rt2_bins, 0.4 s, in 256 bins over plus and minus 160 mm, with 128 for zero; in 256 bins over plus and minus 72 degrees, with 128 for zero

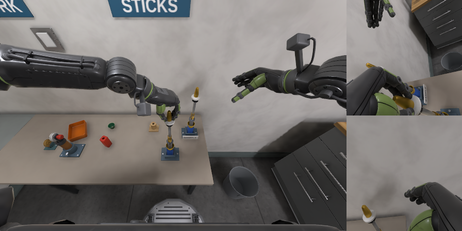R 461 -223 404, 23 63 -74, 94 -34 0, 96, tips 15 -12 123, 21 106 124, 4 106 125, -13 107 122, -28 104 102. L 399 15 323, 3 -2 -100, -42 91 -3, 12, tips 15 -33 125, 24 -60 125, 6 -60 126, -10 -42 58, -21 -41 53. Base. Head 0 49. Camera 101 -1 673, 66 0 -75, 0 -100 0

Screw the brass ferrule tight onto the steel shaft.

0 128 128 128 128 128 128 0 128 128 128 128 128 128 128 128 128 128 128 128 128 128 128 129 130 127 131 128 71 255 128 128 128 128 128 128 128 128 128 128 128 128 128 128 128 128 128 128 128 128
